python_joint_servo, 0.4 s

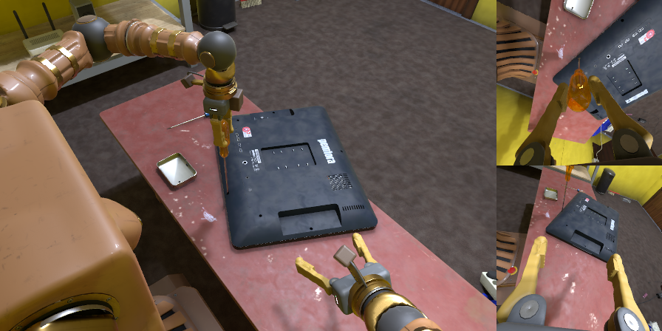R joints 129 42 8 115 58 -35 19, 434 -180 220, 26 84 -47, 96 -25 9, 100. L joints 85 42 100 107 88 98 -168, 444 177 246, 0 0 -100, 80 61 0, 31. Torso joints 72. Camera 111 -383 846, 39 55 -74, 81 -59 -1
right.servo_j([2.254, 0.734, 0.141, 2.007, 1.009, -0.619, 0.327])
right.gripper.move(0.100)
left.servo_j([1.482, 0.730, 1.753, 1.876, 1.530, 1.703, -2.925])
left.gripper.move(0.031)
torso.move(0.072)

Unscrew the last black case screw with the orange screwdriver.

right.servo_j([2.253, 0.733, 0.141, 2.006, 1.009, -0.620, 0.328])
left.servo_j([1.481, 0.735, 1.743, 1.893, 1.521, 1.690, -2.512])
left.gripper.move(0.022)
